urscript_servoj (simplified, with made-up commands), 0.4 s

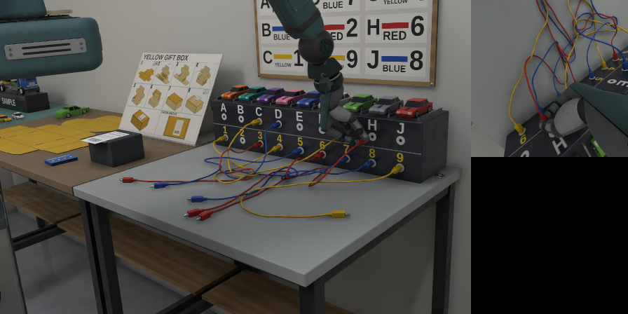R joints -2 70 77 11 -121, 707 -15 99, 60 -50 -63, -18 68 -71, 0, tips 15 37 124, 16 57 126, 7 45 63. Torso joints 809. Base. Camera -28 -909 407, 41 87 -28, 89 -44 -7
servoj([-0.0330, 1.2238, 1.3442, 0.1934, -2.1096])
rq_move(255)
set_thumb([0.015, 0.037, 0.124])
set_index([0.016, 0.057, 0.126])
set_middle([0.007, 0.045, 0.063])
set_torso([0.809])
set_base([0.000, 0.000, 0.0000])

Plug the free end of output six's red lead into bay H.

servoj([-0.0342, 1.2506, 1.2522, 0.3301, -2.1082])
set_thumb([0.018, 0.050, 0.120])
set_index([0.018, 0.043, 0.121])
set_base([0.000, 0.000, -0.0001])
